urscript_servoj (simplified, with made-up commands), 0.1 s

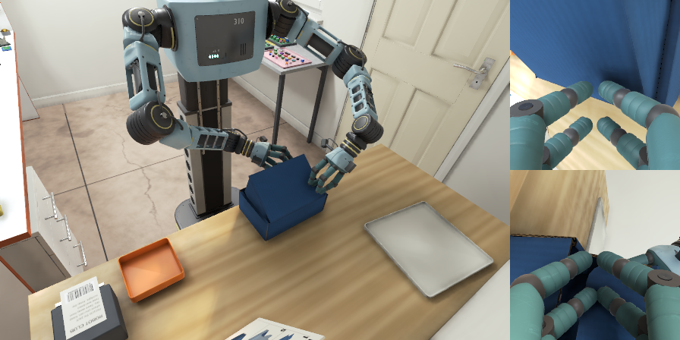R joints 59 18 -125 103 -47 -60 116, 382 101 887, 68 69 -24, 17 18 97, 3, tips 19 -10 131, 19 10 131, -19 9 131, -19 -6 130. L joints 60 41 -78 76 109 -59 -70, 521 107 907, -1 -65 -76, -2 76 -65, 4, tips 19 10 131, 19 -10 131, -19 -10 131, -19 10 131. Torso joints 773. Base. Camera 951 -404 1513, -63 41 -66, 50 86 5
right: servoj([1.0267, 0.3158, -2.1889, 1.8045, -0.8169, -1.0389, 2.0289])
right: rq_move(248)
right: set_thumb([0.019, -0.010, 0.131])
right: set_index([0.019, 0.010, 0.131])
right: set_middle([-0.019, 0.009, 0.131])
right: set_ring([-0.019, -0.006, 0.130])
left: servoj([1.0410, 0.7181, -1.3532, 1.3303, 1.8993, -1.0228, -1.2177])
left: rq_move(246)
left: set_thumb([0.019, 0.010, 0.131])
left: set_index([0.019, -0.010, 0.131])
left: set_middle([-0.019, -0.010, 0.131])
left: set_ring([-0.019, 0.010, 0.131])
set_torso([0.773])
set_base([0.000, 0.000, 0.0000])

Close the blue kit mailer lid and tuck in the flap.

right: servoj([1.0249, 0.3137, -2.1876, 1.7912, -0.8258, -1.0306, 2.0455])
right: rq_move(247)
right: set_middle([-0.019, 0.014, 0.133])
right: set_ring([-0.019, -0.019, 0.133])
left: servoj([1.0463, 0.7870, -1.3592, 1.4626, 1.8680, -0.9938, -1.1211])
left: rq_move(226)
left: set_thumb([0.021, 0.019, 0.134])
set_base([0.000, 0.000, 0.0002])
